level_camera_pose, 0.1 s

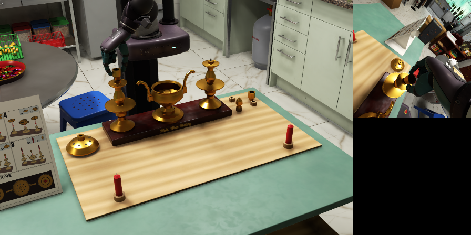R -217 548 1268, 0 100 0, -90 0 -44, 20, tips 11 22 124, 19 69 126, 7 45 70, -10 42 62, -22 41 56. Base. Camera 809, -1 50 86, 100 3 0
R446637567500600500410500456020t500500500i500500500m500500500r500500500l500500500 B500500500

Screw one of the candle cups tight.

R446637567500600500410500456010t486508500i514492500
